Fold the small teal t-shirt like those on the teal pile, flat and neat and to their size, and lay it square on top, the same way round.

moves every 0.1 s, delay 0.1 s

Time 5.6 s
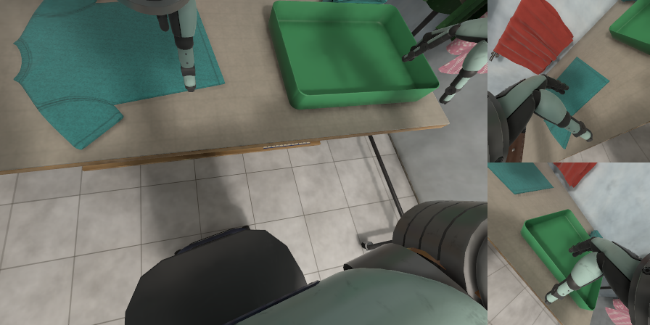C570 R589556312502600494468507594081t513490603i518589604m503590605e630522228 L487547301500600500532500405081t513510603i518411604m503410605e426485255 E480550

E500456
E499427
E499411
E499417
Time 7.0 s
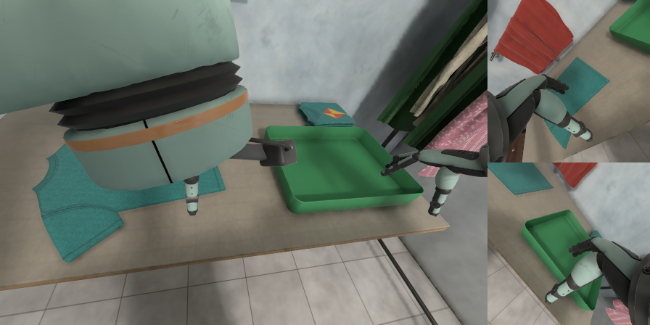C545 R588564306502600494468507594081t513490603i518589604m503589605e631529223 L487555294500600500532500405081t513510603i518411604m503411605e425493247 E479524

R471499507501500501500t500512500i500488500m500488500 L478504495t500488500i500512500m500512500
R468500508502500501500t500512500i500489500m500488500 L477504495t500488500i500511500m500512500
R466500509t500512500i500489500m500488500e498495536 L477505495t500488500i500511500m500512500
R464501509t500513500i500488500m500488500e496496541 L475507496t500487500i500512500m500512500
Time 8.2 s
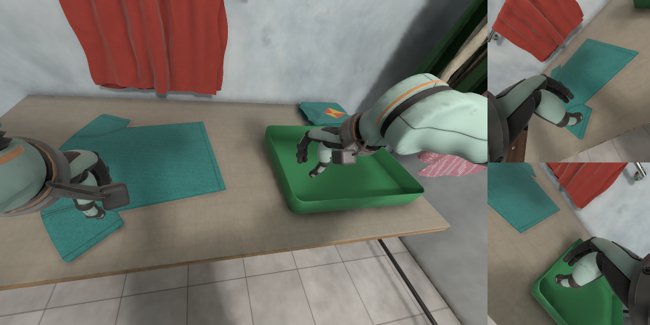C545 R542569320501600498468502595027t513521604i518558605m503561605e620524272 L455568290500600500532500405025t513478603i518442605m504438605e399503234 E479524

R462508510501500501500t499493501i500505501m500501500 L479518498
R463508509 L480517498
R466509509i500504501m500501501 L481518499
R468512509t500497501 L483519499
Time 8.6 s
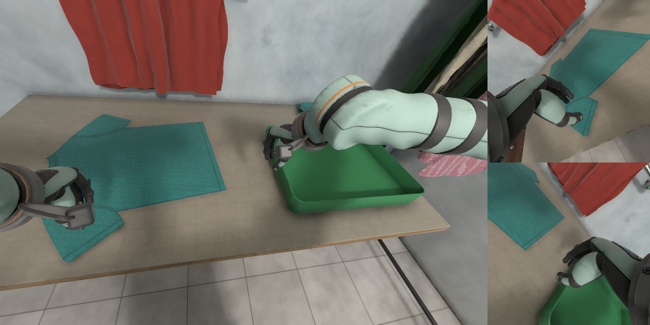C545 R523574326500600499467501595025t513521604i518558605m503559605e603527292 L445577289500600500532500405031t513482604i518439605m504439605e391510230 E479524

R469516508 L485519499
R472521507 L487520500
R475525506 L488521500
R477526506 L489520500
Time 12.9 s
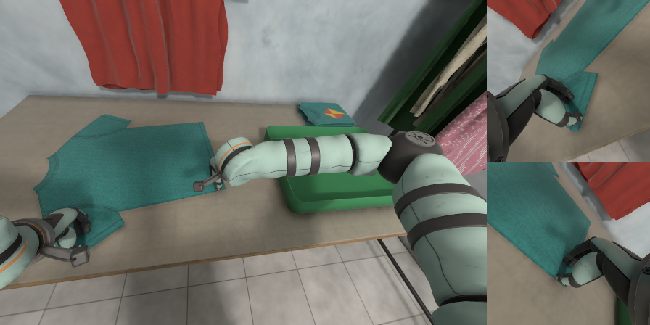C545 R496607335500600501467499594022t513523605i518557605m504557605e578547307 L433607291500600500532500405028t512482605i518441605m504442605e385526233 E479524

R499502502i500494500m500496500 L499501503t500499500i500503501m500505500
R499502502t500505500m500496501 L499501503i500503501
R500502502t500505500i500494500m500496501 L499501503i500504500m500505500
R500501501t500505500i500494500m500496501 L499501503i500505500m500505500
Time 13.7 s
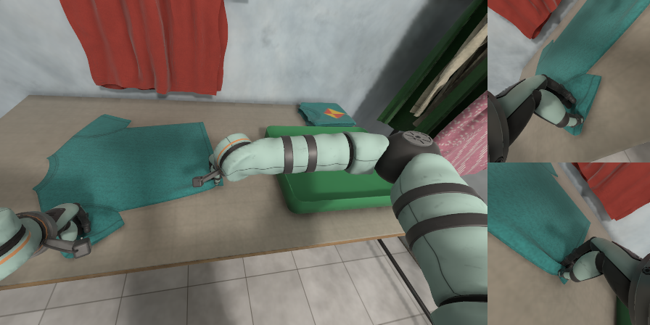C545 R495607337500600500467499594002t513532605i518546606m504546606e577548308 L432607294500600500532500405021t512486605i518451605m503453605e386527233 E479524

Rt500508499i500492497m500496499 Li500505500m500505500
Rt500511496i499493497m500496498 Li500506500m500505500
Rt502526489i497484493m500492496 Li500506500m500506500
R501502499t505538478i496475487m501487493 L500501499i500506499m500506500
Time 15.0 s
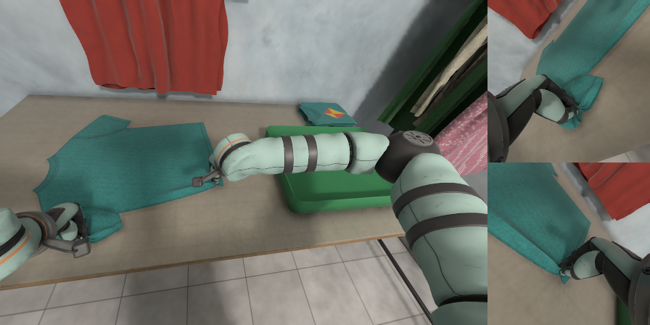C545 R496607336500600500467500594000t511534605i518542606m504543605e577547307 L432607294500600500532500405000t512471603i518462604m504465603e386527233 E479524

R501497500 L500486501
R501494500 L500480502
R501492500 L499478503
R500492501 L498479505
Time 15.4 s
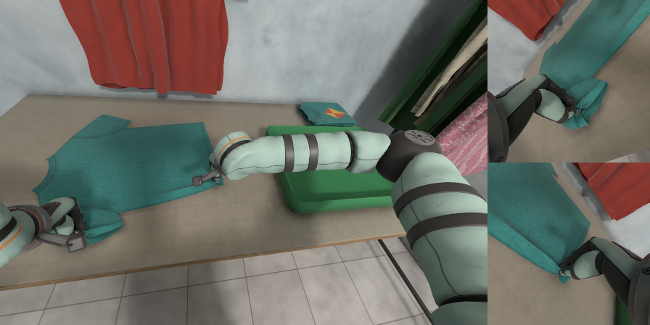C545 R496605336500600500467500594000t511534605i518542606m504543605e577547307 L432602294500600500532500405000t512470603i518462604m504465604e386524231 E479524

R499492502 L498480508
R499492503 L497480510
R499492503 L496481511
R499493504 L495482513
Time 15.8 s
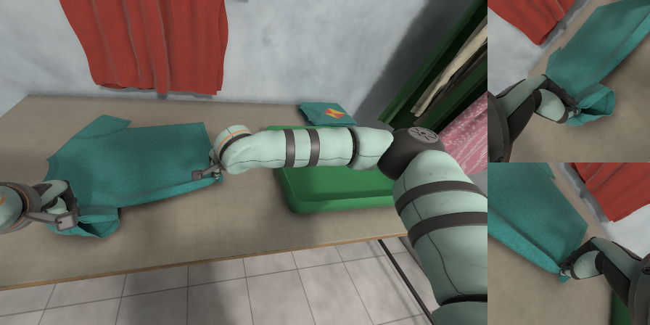C545 R495603338500600500467500594000t511534605i518542606m504543605e577545307 L430593298500600500532500405000t512470603i518462604m504465604e386520229 E479524

R499493504 L495483515
R499494504 L495485516
R498494505 L494486517
R498494506 L494487518
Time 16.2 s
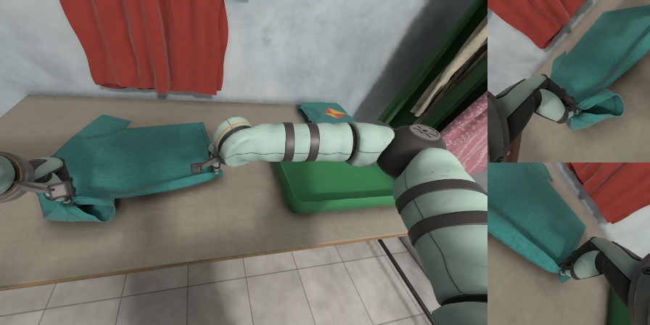C545 R495600340500600500467500594000t511534605i518542606m504543605e576544307 L428586305500600500532500405000t512470603i518462604m504465604e387517230 E479524

R498495506 L494488519
R498495506 L493490520
R498495506 L493492521
R498496506 L493493521
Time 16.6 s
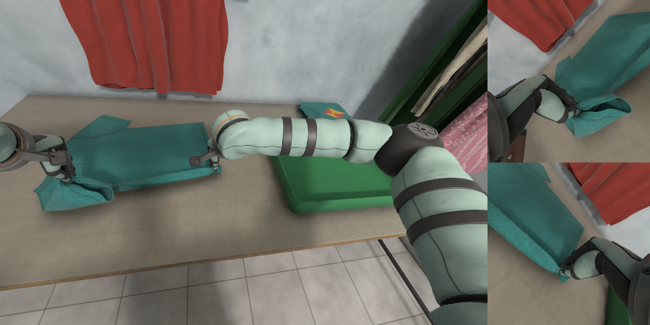C545 R493598343500600500467500595000t511534605i518542606m504543605e575544307 L425581314500600500532500405000t512470603i518462604m504465604e390517234 E479524

R498497506 L492494521
R499498505 L494496516
L498498507
hold
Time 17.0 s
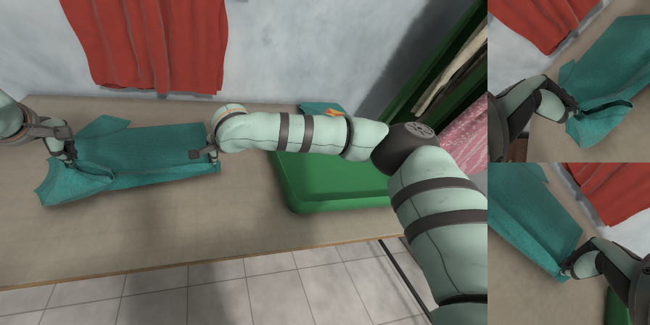C545 R493598346500600500467500594000t511534605i518542606m504543605e574544308 L422580322500600500532500405000t512470603i518462604m504465604e392518237 E479524

hold
R500498499
hold
R500498501 L498499504
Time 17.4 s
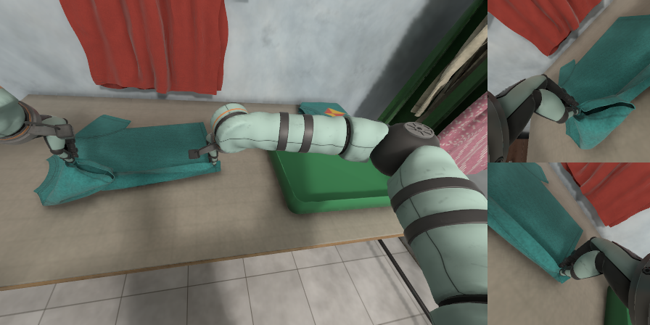C545 R493597346500600500467500594000t511534605i518542606m504543605e574544308 L422580323500600500532500405000t512470603i518462604m504465604e392518237 E479524

R499497503 L495499513
R497497505 L493500519
R497498506 L493501521
R498499506 L493503520
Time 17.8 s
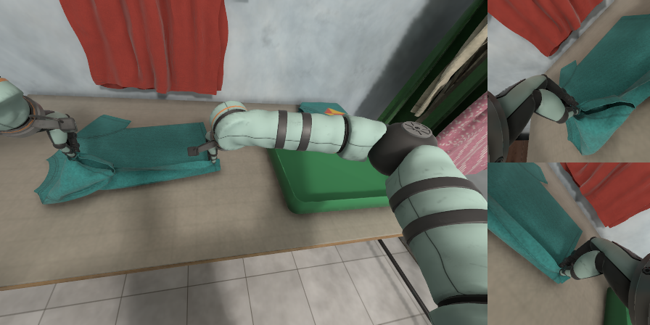C545 R492597347500600500467500595000t511534605i518542606m504543605e573544308 L420580328500600500532500405000t512470603i518462604m504465604e393519240 E479524

R499499505 L493504519
R499500505 L494505518
R498501505 L494507517
R498501505 L495508516
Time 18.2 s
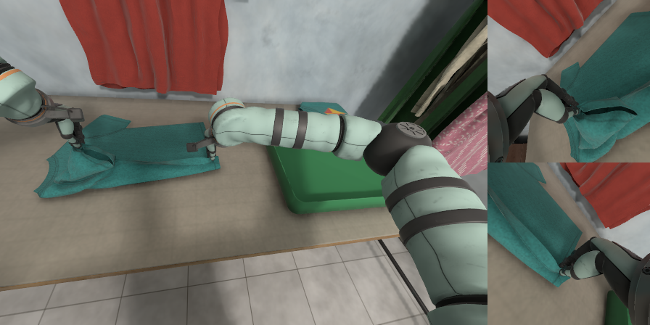C545 R491597350500600500467500594000t511534605i518543606m504543605e571545308 L417583337500600500532500405000t512470603i518462604m504465604e397523246 E479524

R499501504 L495509515
R499501504 L495510514
R499502504 L495512513
R499503503 L496513512
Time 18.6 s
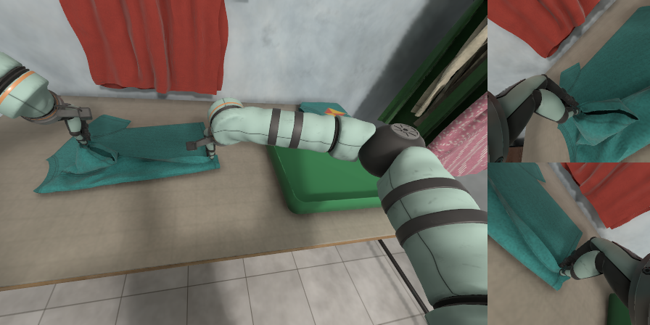C545 R490599353500600500467500595000t511534605i518543606m504543605e569546308 L414588345500600500532500405000t512470603i518462604m504465604e401529252 E479524

R499503503 L497514510
R499503502 L497514508
R499503501 L497515507
R500503501 L498516505
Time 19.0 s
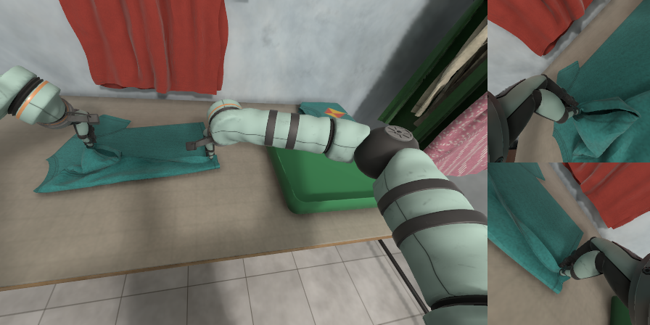C545 R489601354500600500467500594000t511534605i518543606m504543605e568547308 L412595350500600500532500405000t512470603i518462604m504465604e405535256 E479524

R500504501 L499517503
R500503500 L500512501
L500504500
L500499499
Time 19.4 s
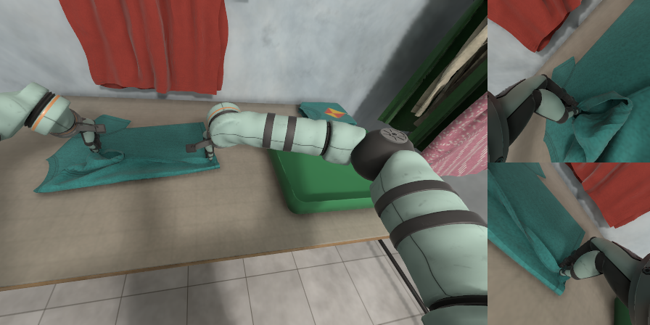C545 R489603355500600500467500595000t511534605i518543606m504543605e568548308 L412602352500600500532500405000t512470603i518462604m504465604e406539257 E479524

hold
hold
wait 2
L501498497
hold
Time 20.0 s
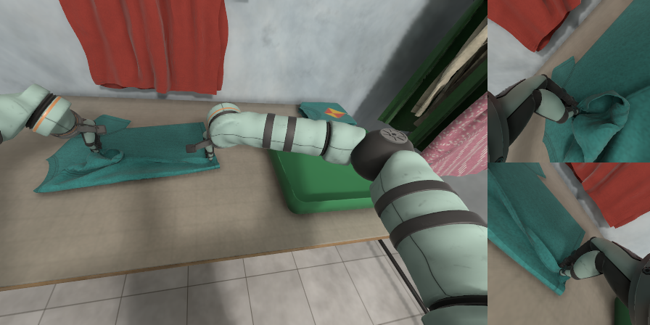C545 R489603355500600500467500595000t511534605i518543606m504543605e568548308 L412602352500600500532500405000t512470603i518462604m504465604e406539257 E479524

hold
hold
R501499499 L501499497
R501500498 L501500495
R501500496 L502500493
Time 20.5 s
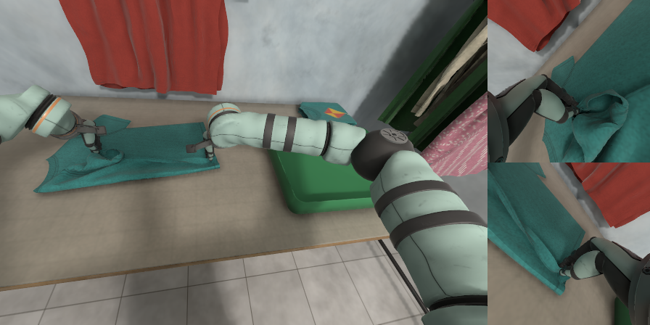C545 R489603355500600500467500595000t511534605i518543606m504543605e568549308 L412602351500600500532500405000t512470603i518462604m504465604e406539257 E479524

R501500495 L503501492
R502500496 L503501492
R502501496 L502501493
R501501496 L502500494
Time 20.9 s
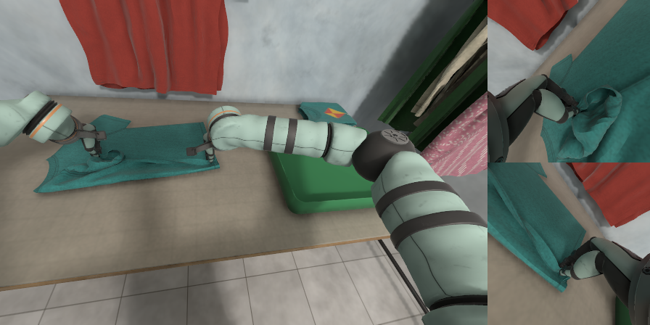C545 R490604354500600500467500595000t511534605i518543606m504543605e569549308 L413603348500600501532500405000t512470603i518462604m504465604e403538255 E479524

R501500497 L502500494
hold
R501499498
hold
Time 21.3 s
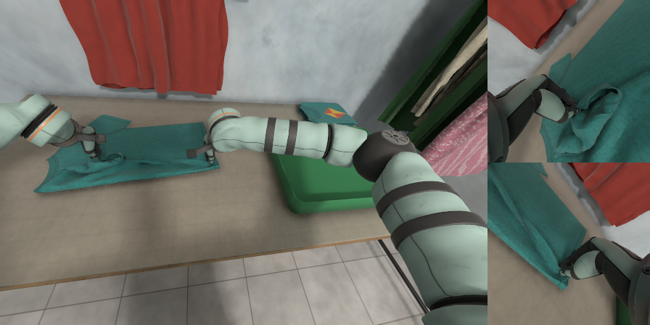C545 R490604353500600500467500594000t511534605i518543606m504543605e569549308 L413604347500600500532500405000t512470603i518462604m504465604e402538255 E479524

hold
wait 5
R501497499 L501493497
R501495498 L502488496
R501494498 L502484495
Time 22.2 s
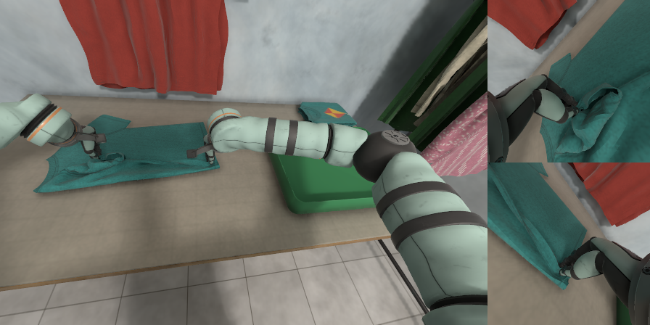C545 R490604353500600500467500595000t511534605i518543606m504543605e569549308 L413602347500600500532500405000t512470603i518462604m504465604e402536254 E479524

R502494498 L502482494
R502494497 L503481493
R501493497 L503481491
R501493497 L504480488e499486496
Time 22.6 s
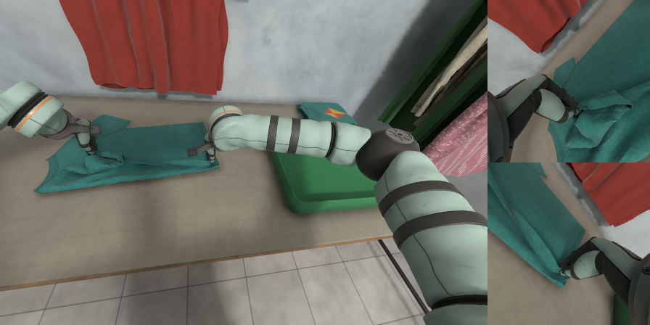C545 R491603352500600500467500595000t511534605i518542606m504543605e570548308 L414596345500600500532500405000t512470603i518462604m504465604e401533253 E479524

R502493496 L505480486
R503493494 L506480484
R503494493 L506482481499500500500
R503495494 L507484480
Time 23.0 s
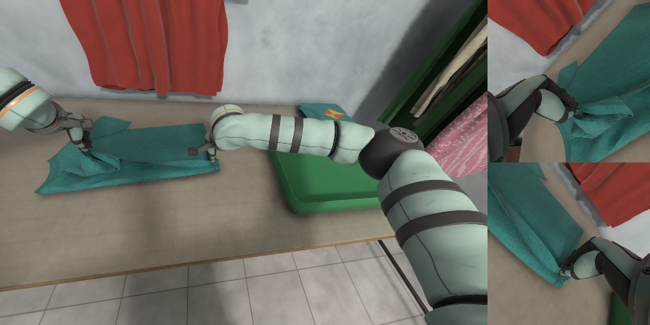C545 R491601351500600500467500594000t511534605i518542606m504543605e571547308 L416588339500600501532501405000t512470603i518462604m504465604e397524247 E479524

R503496494 L507486480
R502496494 L507489481
R502495494 L507491481
R503496494 L507493482
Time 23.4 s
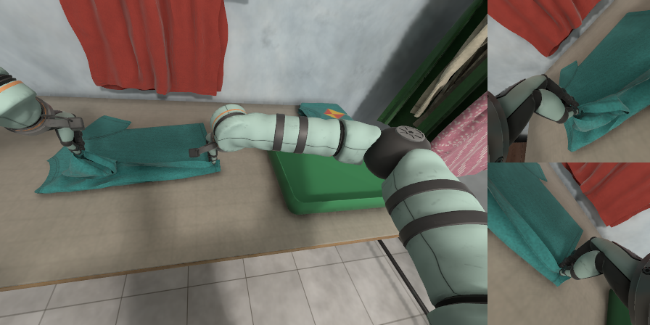C545 R492599349500600500467500594000t511534605i518542606m504543605e573546308 L418583332500600500533500405000t512470603i518462604m504465604e395521243 E479524

R503497495 L506494483
R502498496 L505495484
R501498496 L504497487
R501498497 L502498492
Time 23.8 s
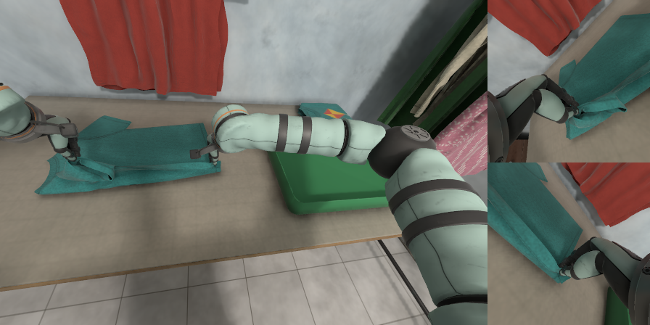C545 R493599347500600500467500594000t511534605i518542606m504543605e574545308 L421581324500600500532500405000t512470603i518462604m504465604e392518238 E479524

hold
hold
hold
hold
hold
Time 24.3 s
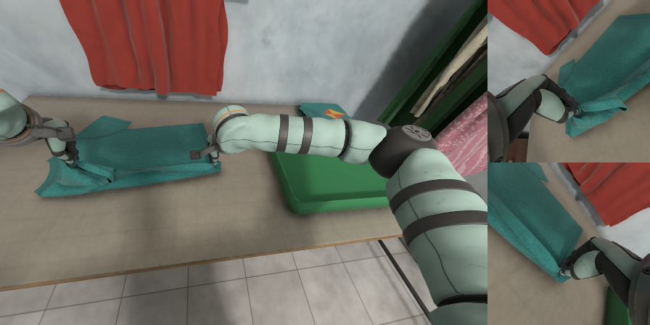C545 R493599347500600500467500594000t511534605i518542606m504543605e574545308 L421581323500600500532500405000t512470603i518462604m504465604e392518237 E479524

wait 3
R501498498 L501498498
R501498497 L502498497 B501500500
R502498496 L503498496 B503501500
R503499496 L503499496 B505501500
R504499495 L503499495 B506501500
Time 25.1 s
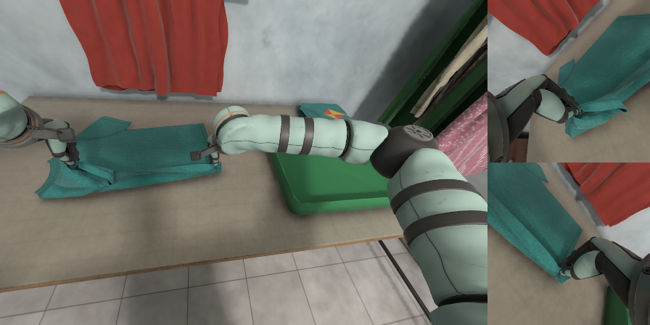C545 R494599346500600500467500594000t511534605i518542606m504543605e575545308 L422581322500600500532500405000t512470603i518462604m504465604e392518237 E479524

R505499493 L504499493 B507502500
R505498491e503497500 L505498491 B508502500
R505498490 L505498490 B510502500
R507498490 L506498490 B511503500
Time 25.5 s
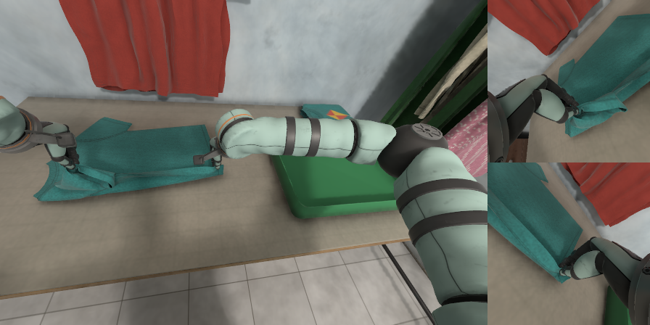C545 R496598343500600500467500595000t511534605i518542606m504543605e577543307 L424580319500600500532500405000t512470603i518462604m504465604e392517235 E479524

R507498490 L508498490 B512503500
R507498488 L508499488 B513503500
R508498487 L508499487 B513503500
R509499487 L508498487 B514504500
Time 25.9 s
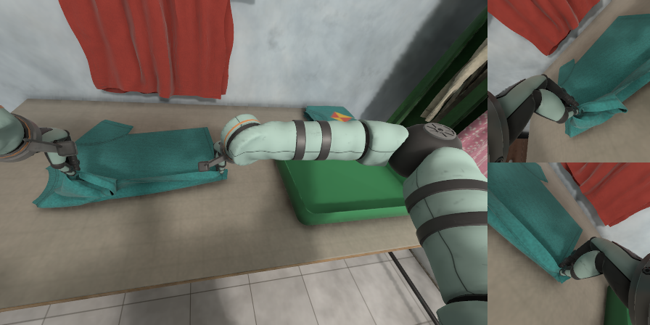C545 R499598337500600500467500594000t511534605i518542606m504543605e581542306 L428580313500600500532500405000t512470603i518462604m504465604e391515234 E479524

R509499486 L509498486 B515504501
R508499486500500499500 L509499486 B516504501
R509499486 L509499486 B516504500
R510498485 L509498486 B516504500
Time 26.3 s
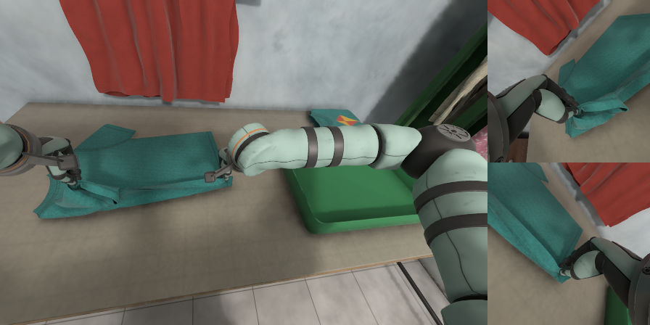C545 R503598331500600500467500594000t511534605i518542606m504543605e585541304 L432580307500600500532500405000t512470603i518462604m504465604e390514232 E479524

R510498485 L510498485 B516504500
R509498485 L510498485 B516503500
R509499486 L509499485 B515503500
R509499486 L509499486 B515504500
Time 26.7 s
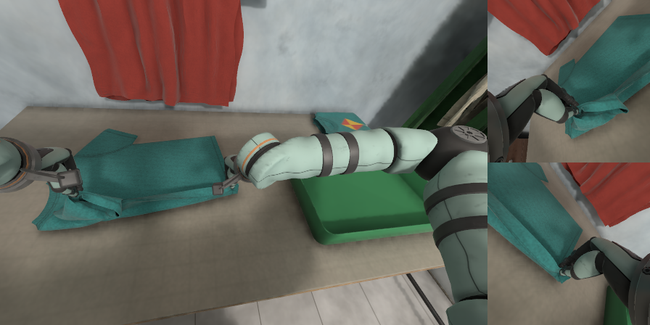C545 R507598325500600500467500595000t511534605i518542606m504543605e589540303 L436580301500600500532500405000t512470603i518462604m504465604e390513231 E479524

R509498486 L509498486e503496501 B515504500
R508498487 L508498487 B515504500
R508499487 L508499488 B514503500
R508499488 L507499488 B513503500
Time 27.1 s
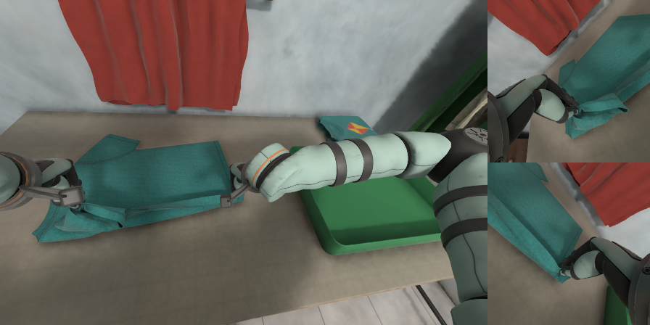C545 R511598320500600500467500595000t511534605i518542606m504543605e592540301 L439581296500600500532500405000t512470603i518462604m504465604e390512230 E479524

R507498489 L507498489 B512503500
R506498489 L507498489 B511503500
R506499490 L506499490 B509502500
R505499492 L505499492 B508502500
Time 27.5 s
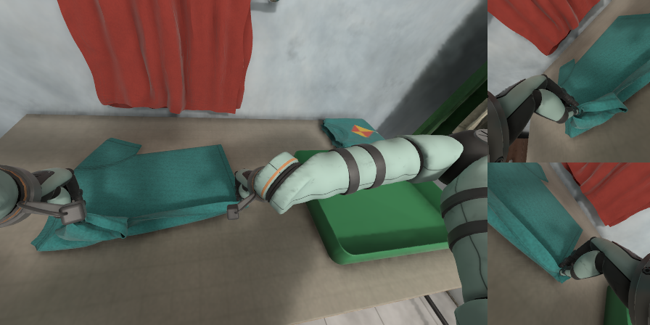C545 R513598316500600500467500595000t511534605i518542606m504543605e594539300 L442581292500600500532500405000t512470603i518462604m504465604e391511229 E479524

R504498493 L505498493 B507502500
R503498494 L503498494 B506502500
R503498495 L502498495 B505501501
R502498496 L502498497 B504500501
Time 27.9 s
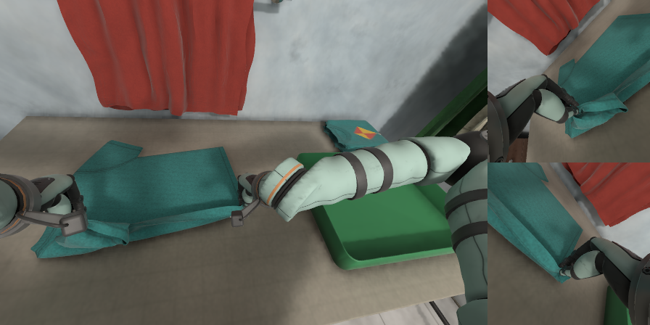C545 R515598313500600500467500594000t511534605i518542606m504543605e596539299 L443581290500600500532500405000t512470603i518462604m504465604e391511230 E479524

L502498498
R501499499
hold
hold
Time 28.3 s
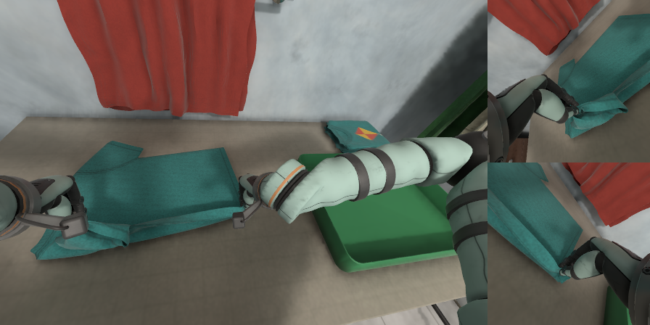C545 R515598313500600500467500595000t511534605i518542606m504543605e596539299 L443580289500600500532500405000t512470603i518462604m504465604e391511230 E479524

hold
hold
hold
hold
hold
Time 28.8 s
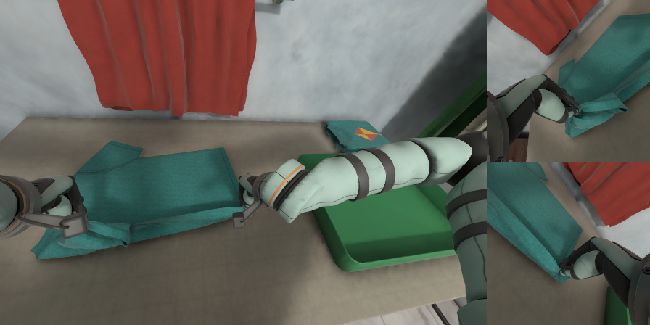C545 R515598313500600500467500595000t511534605i518542606m504543605e596539299 L443580289500600500532500405000t512470603i518462604m504465604e391511230 E479524

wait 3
R500499501497500499500 L499499503497500499500
R499499502494500498500 L497499507495500498500
R497498503492500497500 L496500510493500497500
R497498504490500497500 L496501511492500497500
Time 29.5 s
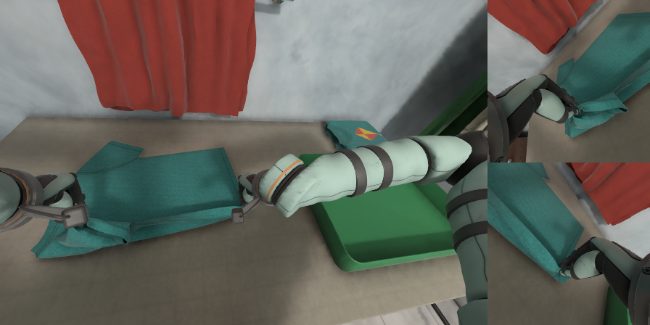C545 R515598314503600494467507594000t511534605i518542606m504543605e595538300 L443581291502600494532494406000t512470603i518462604m504465604e391511231 E479524

R498499505489500497500 L495502512491500497500
R498500505488501496500 L495502513489500496500
R497500506487500495500 L495503514489500496500
R497500506486500495500 L494505514488500496500
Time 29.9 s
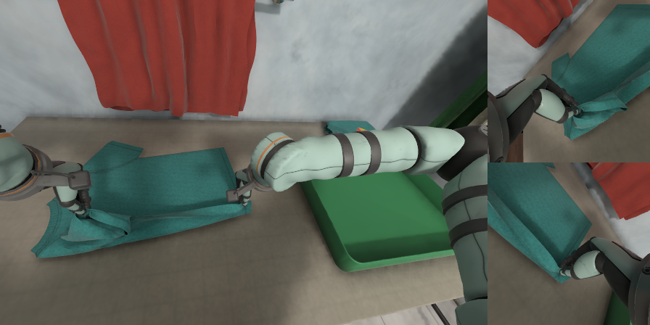C545 R514599316508597476469525592000t511534605i518542606m504543605e591537302 L441582297508597479532477408000t512470603i518462604m504465604e392513235 E479524

R498501505486500495500m501486492 L494506515487500496500
R498502505485500495500 L495506515488500496500
R498502505485500495500 L495508513488500496500
R498501505486500495500 L495509513488500496500
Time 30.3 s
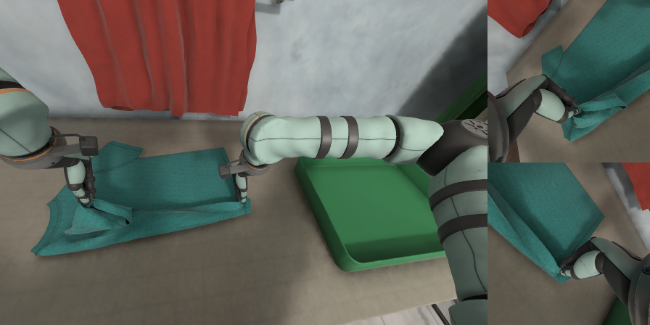C545 R513600317515589458471545585000t511535605i518542606m503543605e587538303 L439585302513592462530460413000t512470603i518462604m504465604e395516240 E479524

R499501504487500496500 L496510511489500496500t505467481
R499502504488500496500 L497510510491500496500
R499502503488500496500 L497510509492500497500
R499502503489500496500 L497510507492500498500
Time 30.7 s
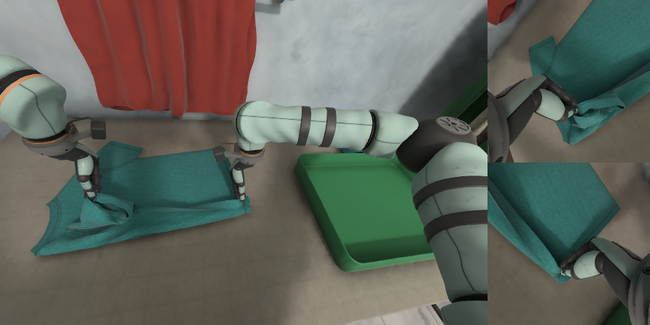C545 R512601319521576438475565572000t511535605i518542605m502543605e579540306 L437590308519582446526443422000t513468603i518462604m504465604e401522250 E479524

R499502503492500497500 L497509505493500498500
R499501501494500498500 L498507503495500498500
R500499500496500498500 L499503501
R500498499
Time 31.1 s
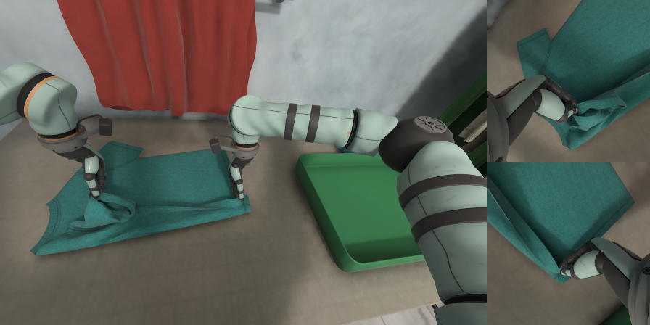C545 R512602320524567429478575563000t511535605i518542605m502543605e575541307 L436594310521576438524435428000t513468603i518461604m504465604e404525253 E479524

L501499499500500500500
hold
hold
hold
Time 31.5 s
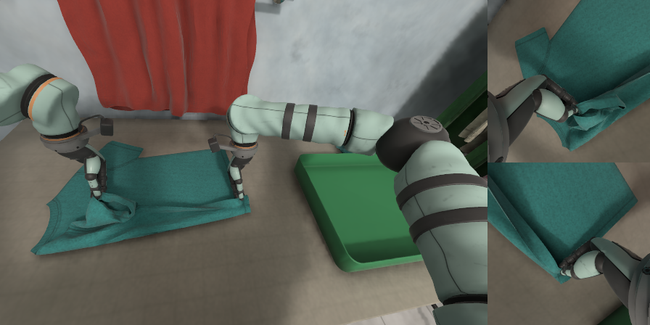C545 R512602320524566429479575563000t511535605i518542605m502543605e575541307 L436594310521575438524434429000t513468603i518461604m504465604e404526253 E479524

L500498498
hold
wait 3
R500499501t507535479i497477487m502489493 L500499500t504472484i496521487m501507494
R500499502t504516491i499493496m501500497 L499499501t502487494i499505496m500494499
